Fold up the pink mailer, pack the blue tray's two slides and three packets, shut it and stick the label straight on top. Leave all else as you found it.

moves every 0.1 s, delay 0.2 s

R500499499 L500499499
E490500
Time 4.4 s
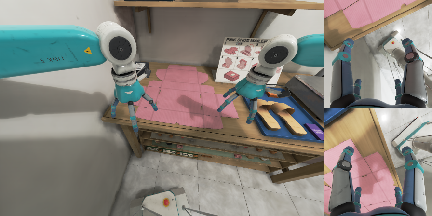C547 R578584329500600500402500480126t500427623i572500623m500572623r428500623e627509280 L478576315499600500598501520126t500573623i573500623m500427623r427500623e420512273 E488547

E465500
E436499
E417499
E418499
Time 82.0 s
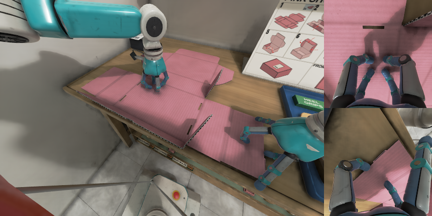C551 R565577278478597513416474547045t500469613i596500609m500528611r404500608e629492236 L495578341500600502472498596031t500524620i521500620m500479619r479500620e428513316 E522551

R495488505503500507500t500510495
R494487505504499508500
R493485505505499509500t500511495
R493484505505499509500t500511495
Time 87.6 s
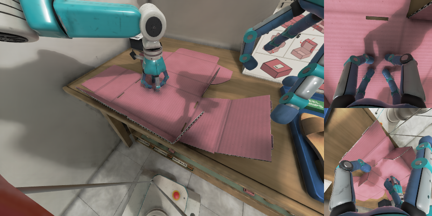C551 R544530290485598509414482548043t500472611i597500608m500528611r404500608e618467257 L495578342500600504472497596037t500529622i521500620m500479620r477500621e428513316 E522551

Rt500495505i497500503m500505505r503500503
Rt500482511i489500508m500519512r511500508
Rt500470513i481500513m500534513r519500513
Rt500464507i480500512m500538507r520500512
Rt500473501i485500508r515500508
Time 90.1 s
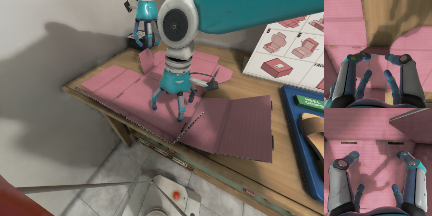C551 R511570311500600500403500476107t500440623i560500623m500560623r440500623e568490274 L487550375497600491477508597046t500529623i530500623m500470623r470500623e440491326 E522551

hold
R500499499
R500499497 L499500499
hold
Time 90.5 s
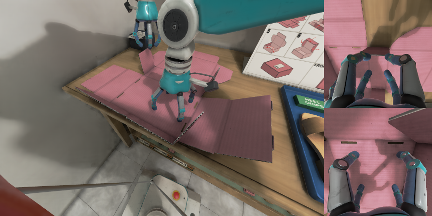C551 R511570310500600500403500476107t500440623i560500623m500560623r440500623e568490274 L488550375497600492477507597046t500529623i530500623m500470623r470500623e440491326 E522551

hold
hold
R500503500 L496504502504500498500t500495500i495500500m500504500r505500500
R500508500 L494510504508500497500
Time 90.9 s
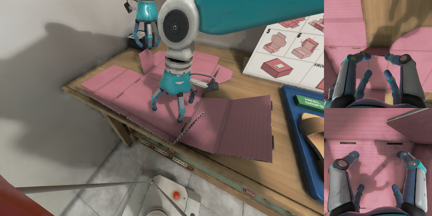C551 R511570310500600500403500476107t500440623i560500623m500560623r440500623e568490274 L487550375497600492477507597046t500529623i530500623m500470623r470500623e440492326 E522551

R499510499 L494514504507499497500t500495500m500504500
R499510499 L498515502t500499500r501500500
R500510500 L500515500t500494497i492500497m500508497r508500497
R499509500 L500515499t500499500i498500500m500503500r502500500
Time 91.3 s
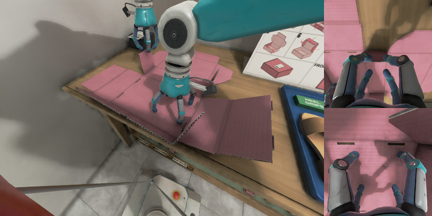C551 R511573310500600500403500476107t500440623i560500623m500560623r440500623e567492273 L486555376500600499476501597038t500525623i526500623m500473623r474500623e435495325 E522551

R499505499 L500509499t500495498i494500498m500506498r507500498
L500502499t500491497i488500495m500511495r512500495
Rr499500500 Lt500502501i502500501m500499501r498500501
hold
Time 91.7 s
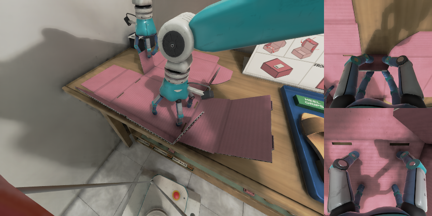C551 R511577311500600500403500476106t500440623i560500623m500560623r440500623e566495273 L486561376500600500476500597030t500521622i522500622m500478622r478500622e437497324 E522551

Lm500493504
hold
L500497500
hold
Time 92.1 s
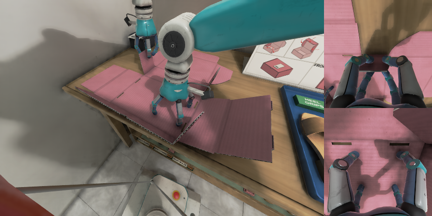C551 R511577311500600500403500476107t500440623i560500623m500560623r440500623e566495273 L486561376500600500476500597031t500523623i522500623m500478623r478500623e436497324 E522551

Rm500501500
hold
Rr498500500
hold
R500503498
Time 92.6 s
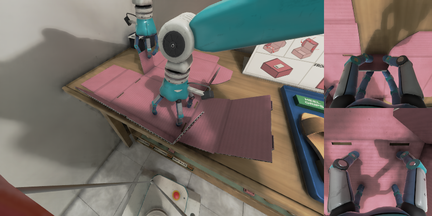C551 R511577311500600500403500476107t500440623i560500623m500560623r440500623e566495273 L486560377500600500476500597033t500523623i523500623m500477623r477500623e437497324 E522551

R500506498
R500509498i501500500
R500511498i501500500
R500512498
hold
Rr498500501
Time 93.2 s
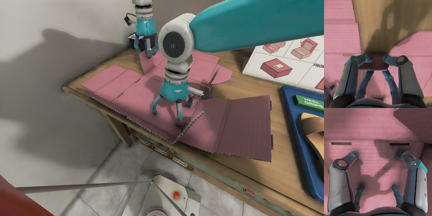C551 R511577311500600500403500476107t500439623i560500623m500560623r440500623e566495273 L486560377500600500476500597033t500523623i523500623m500477623r477500623e437497325 E522551

Rt500501500
hold
R500513498 Lt500495500i496500500m500505500r505500500
R500514498r497500501 L500499500
Ri500500501 Lt500495500i495500500m500506500
L500500501t500495500i495500500m500506500r505500500
L501500501t500495500i495500500m500506500r505500500
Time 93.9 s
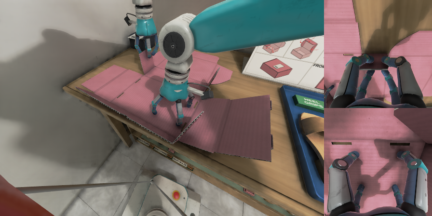C551 R511577311499600501403500476107t500440623i561500622m500560623r441500623e566495273 L486560376500600500476500597025t500519623i520500623m500481623r480500623e436497325 E522551

Lt500495500i495500500m500506500r505500500
Ri499500502r496500500 L501499500t500495500i495500500m500506500r505500500
Rr495500500 L501499500t500495500i495500500m500506500r505500500
Rm500500501 L501500500t500494500i495500500m500506499r505500500
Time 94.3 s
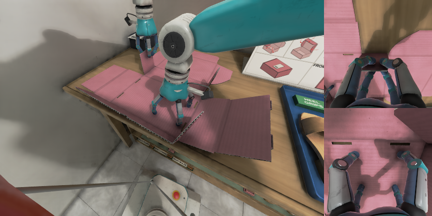C551 R511577311499600501403500476107t500440623i561500622m500561623r441500623e566495273 L486560376500600500476500597014t500514623i515500623m500487624r485500623e437497325 E522551

L501500500t500494500i495500500m500507499r505500500
Rr494500500 L501500500t500500499i495500500m500502499r506500500
Ri498500502 L501500500t500499498i498500499m500503498r502500499
Lt500484490i481500487m500522485r519500487
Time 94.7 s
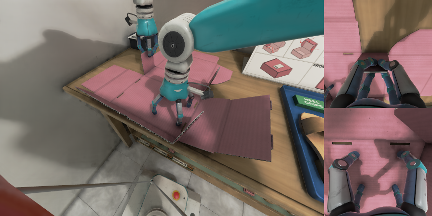C551 R511577311499600501403500476107t500440623i561500623m500561623r441500623e566495273 L487560376500600500476500597005t500509625i511500624m500491625r490500624e437497325 E522551

Lt500472480i466500470m500536469r533500470
Rr493500500 Lt500467471i460500456m500542453r540500455
Ri498500501 Li461500458r539500457
Lt500469473
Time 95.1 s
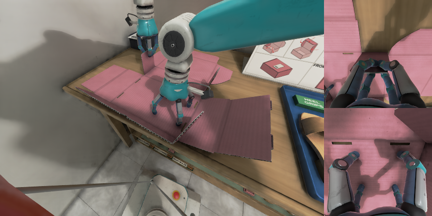C551 R511577311499600500403500476107t500440623i561500623m500560624r441500623e566495273 L487560376500600500476500597001t500507622i508500622m500493623r493500622e437497325 E522551

Rr492500500 Lm500541454
Ri497500501
L499499503
Rm500500499r492500499
Rr491500499
hold
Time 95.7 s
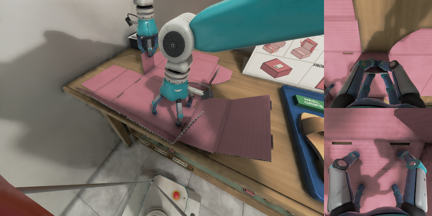C551 R511577311499600501403500476107t500440623i561500623m500560624r441500624e566495273 L487560376500600500476500597000t500507622i508500622m500493623r493500622e437498325 E522551

Rr491500499
L500499503
Le503504498
Le504509496
Le505512494
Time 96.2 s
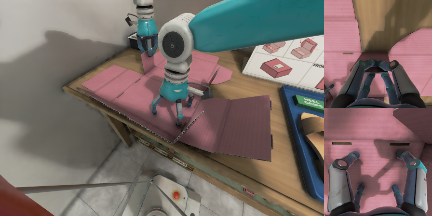C551 R511577311500600501403500476106t500440623i560500623m500560623r440500623e566495273 L487560376500600499476501597000t500507622i508500622m500493623r493500622e437498325 E522551

Rm500500501 Le505512494
Rr491500498 Le506512494
hold
hold
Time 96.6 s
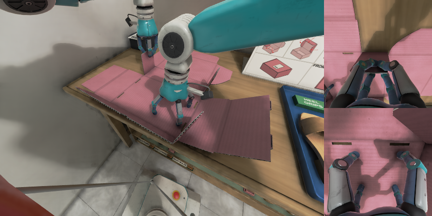C551 R511577311500600501403500476106t500440623i560500623m500560623r440500623e566495273 L487561376501600499476501597000t500507622i508500622m500493623r493500622e439502323 E522551

hold
Rr504500501 L496495497
Rt500500501i497500501r507500501 L493491492502500500500
R500514498 L491490489504500499500
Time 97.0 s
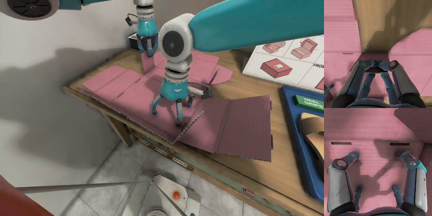C551 R511577311500600499403499476107t500440623i560500623m500560623r432500622e565495273 L487560376500600499476501597000t500507622i508500622m500493623r493500622e440504322 E522551

Rr507500501 L490490487507500497500
Rm500499501r506500502 L490491485510500494500e463519485
R502515498t500499500r506500502 L489492484514500492500
Rr507500502 L489494483515500491500
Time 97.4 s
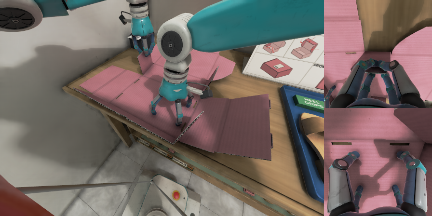C551 R511577311500600499403500474107t500440623i561500623m500561623r436500622e565495273 L484558371504600508476493597000t500506622i507500622m500493623r493500622e429508319 E522551

L489496483515500490500
Rr508500502 L490499482515500490500t500470474m500541452r538500456
Rm500498501 L489501482515500491500
Rr509500502 L489504482515500491500
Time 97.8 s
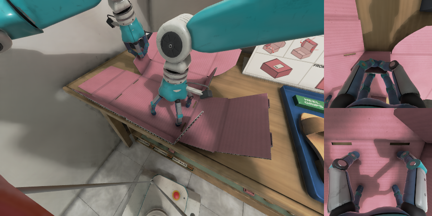C551 R510577311500600500404500474107t500440623i561500623m500561623r437500622e565495273 L480556365519593531473474593000t500506622i507500622m500493623r493500622e412517310 E522551

Ri496500501m500497501r510500502 L489507482515500490500
L489510481515500490500
Rr511500502 L489513482514500492500
Rt500498501m500497502 L490515483510500494500
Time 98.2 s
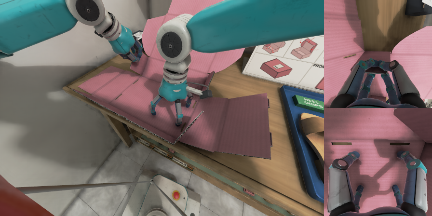C551 R510577311500600500404500474107t500440623i561500623m500561623r437500622e565495273 L476556359532579553468456584000t500506622i507500622m500493623r493500622e398523297 E522551

Rm500496502r512500502 L490518485506500496500e488512469
Ri495500502r512500502 L491521486e493510475
Rr511500502 L491525486t500470472i462500457m500541453r538500457
Rr510500502 L491528489
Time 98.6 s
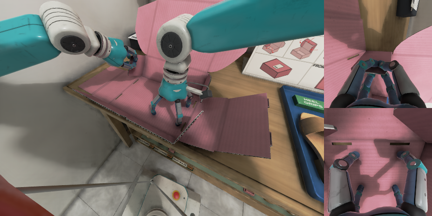C551 R510577311500600500404500474107t500441624i561500623m500561623r439500623e565495273 L473558353540564565464446576000t500506622i507500622m500493623r493500622e390528283 E522551

L492530490
Rt500497499m500495501 L494527495
hold
hold
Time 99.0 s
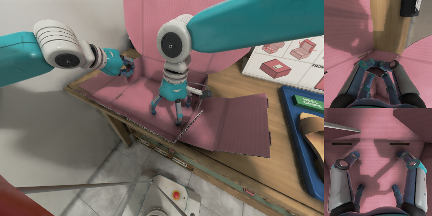C551 R511577312500600501403500474107t500440624i561500623m500561623r440500623e565495274 L470563348540564566463445575000t500506621i507500622m500493623r493500622e388530276 E522551

R503516498t500501500
R503513498
R503495498m500494501
R503474499i495500501
R501455502i500500499m500499500r503500500
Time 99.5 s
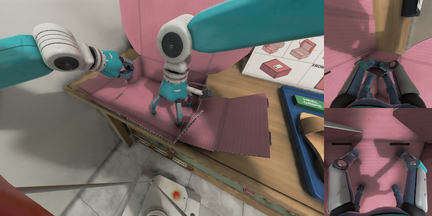C551 R511577312500600500403500474108t500439623i560500623m500561623r440500623e565496274 L470563347540563566463445575000t500506621i507500622m500493623r493500622e387530275 E522551

R500447500i503500499m500503499r494500499e513467508
R500447500i504500499m500504499r492500498e510467507
R500449501e509468505
R503454499r496500499
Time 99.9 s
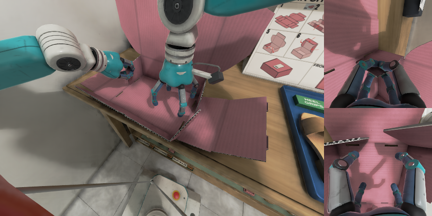C551 R511561310500600500403500476104t500439623i557500624m500557624r447500624e571486276 L470565348540564565464446576000t500506621i507500622m500493623r493500622e387530275 E522551

R508460496t500498500i504500500m500503500r495500500
R517469492500500502500t500494500i507500500m500507500r493500500
R526480488501499503500i506500500m500506500
R535492483502499504500
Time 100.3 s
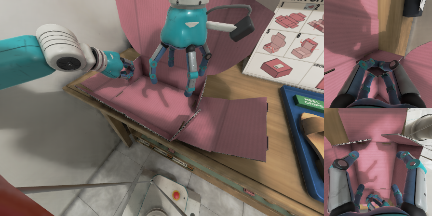C551 R513541309500600500403500476107t500439623i560500623m500560623r440500623e576473277 L470565348540564565464446576000t500506621i507500622m500493623r493500622e387530275 E522551

R541499480502499505500
R545503478502499505500
R546504478503499505500
R545504477502499505500e550499466
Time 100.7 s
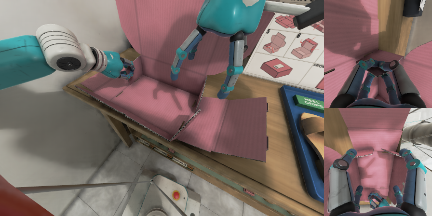C551 R527536302494600503403495475119t500433623i566500623m500566623r434500623e595471272 L470565348540564565464446576000t500506621i507500622m500493623r493500622e387530275 E522551

R545503477502500505500
R545504478502500504500
R546504478502499504500
R545504478502499505500
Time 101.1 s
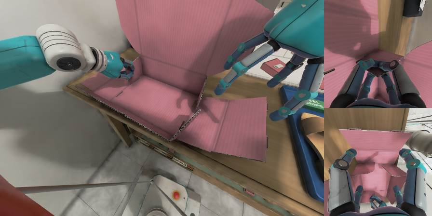C551 R546538293486599508404489473119t500433623i566500623m500566623r434500623e617471257 L470565348540564565464446576000t500506621i507500622m500493623r493500622e387530275 E522551

R541503480502499505500
R526502487
hold
R500499501500500500500
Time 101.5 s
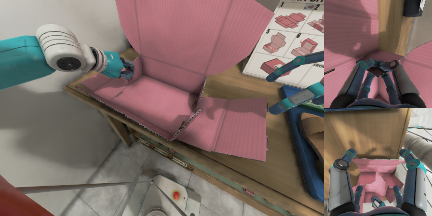C551 R566540283480597511406483472119t500433623i566500623m500566623r434500623e633470236 L470565348540564565464446576000t500506621i507500622m500493623r493500622e387530275 E522551

hold
hold
hold
hold
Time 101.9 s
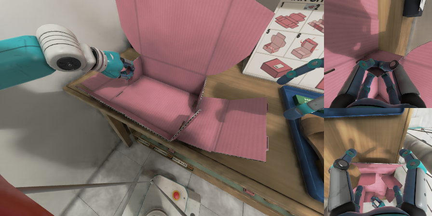C551 R568540282479597512406483471119t500433623i566500623m500566623r434500623e635470233 L470565348540564565464446576000t500506621i507500622m500493623r493500622e387530275 E522551

R500500502
R500500503
R499500502
hold
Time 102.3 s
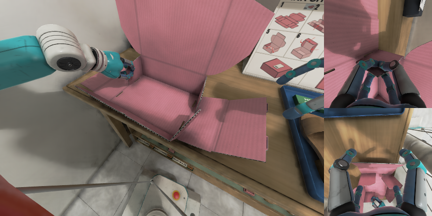C551 R568540282479597512406483471119t500433623i566500623m500566623r434500623e635470233 L470565348540564565464446576000t500506621i507500622m500493623r493500622e387530275 E522551

hold
hold
R514511490499502499500
R527524481499503498500 L498511499
R527533481499502497500 L499512499
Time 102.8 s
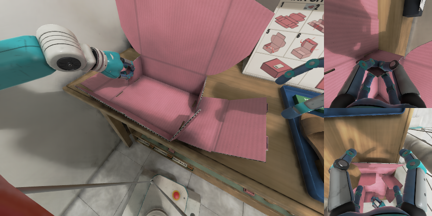C551 R568540282479597511406483471119t500433623i566500623m500566623r434500623e634470233 L470565348540564565464446576000t500506621i507500622m500493623r493500622e387530275 E522551

R517536488498501497500
R507539496498501497500e497519503 L498512500
R499538501
R492523506501500501500
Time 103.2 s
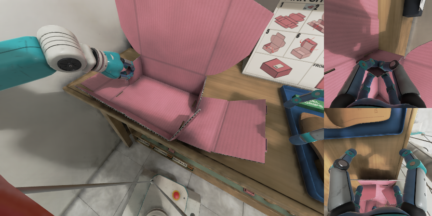C551 R578553275483598510404486475119t500433623i566500623m500566623r434500623e637475225 L470565348540564566463446576000t500506621i507500622m500493623r493500622e387530275 E522551

R486505510503500505500
R483496512505500508500
R482496511505500508500
R482497511503500505500
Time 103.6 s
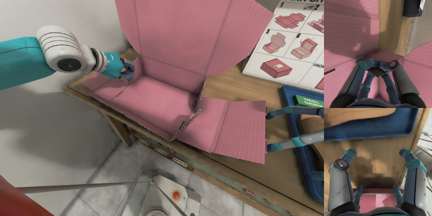C551 R575563277481598511405484475119t500433623i566500623m500566623r434500623e635482228 L470565348540564566463446576000t500506621i507500622m500493623r493500622e387530275 E522551

R481496512502500504500 L498512500
R480490514504500506500 L498513500
R477485515506500510500r499500500
R470485519506500511500
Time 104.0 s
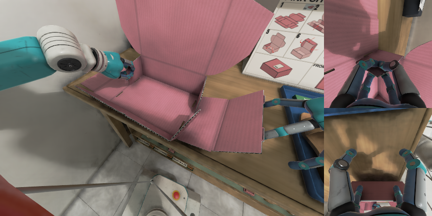C551 R567562282472595517406477474119t500433623i566500623m500566623r434500623e634485230 L470565348540564566463446575000t500506621i507500622m500493623r493500622e387530275 E522551

R464488523506500510500
R463491524506500509500
R466493522505500508500t500501500i499500500m500499500r501500500
R467494521504500506500t500505501i493500502m500493502r507500502
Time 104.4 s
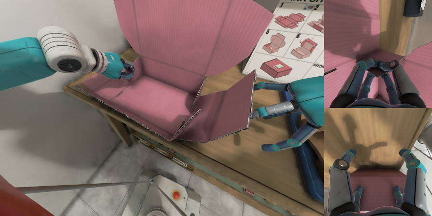C551 R554556290459588525410466472119t500433623i566500623m500566623r434500623e631488235 L470566348540565565464446576000t500506621i507500622m500493623r493500622e387530275 E522551

R468496521503500504500t500511502i484500503m500484503r516500503
R467497521501499503500t500520502i471500502m500471502r529500502
R466499521500499501500t500523500i466500498m500466498r534500498
R469501520498500497500t500530495i457500489m500457489r543500489
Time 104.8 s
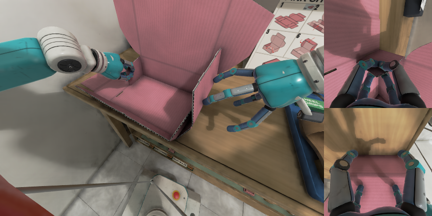C551 R540554299451582531414459469108t500438624i560500625m500560625r440500625e624494243 L470566348540564565463446576000t500506621i507500622m500493623r493500622e387530275 E522551

R473504517497500494500t500490498i517500498m500517498r482500498 L499510501
R479508513494500491500i529500500m500530500r464500499
R484510510493500488500m500544501r449500500
R491511506494500491500m500532496r455500495
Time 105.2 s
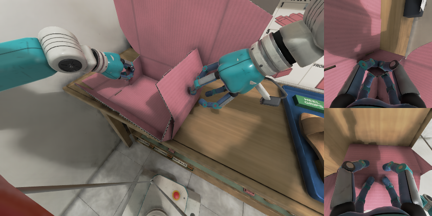C551 R527554306453583529413461470043t500464623i524500622m500521620r480500619e612496254 L470566348539565565463446576000t500506621i507500622m500493623r493500622e388530275 E522551

Rm500511498r467500493
Rr493500499
R500502499m500496502r512500504
Rm500494502r518500505
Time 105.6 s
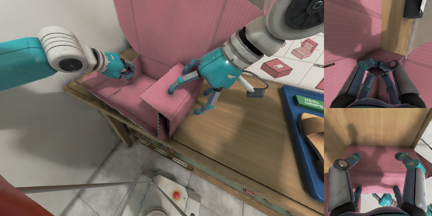C551 R523556309462589523409468472109t500443623i556500623m500566621r427500619e605495261 L470566348539565566463446575000t500506621i507500622m500493623r493500622e388530275 E522551

Rm500493502
R499502500m500492502r514500503
R497502500499501498500m500491502r514500503
R495502500499502498500m500491502r515500503
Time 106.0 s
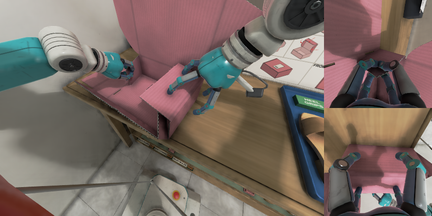C551 R522556309461589523410468472108t500443623i557500623m500564622r432500621e604495261 L469566349539565566463446575000t500506621i507500622m500493623r493500622e388530275 E522551

R495502500m500491502r515500503e495498504
R495503500499502499500r514500503
R494504500m500493501r513500502
R494504499498502498500
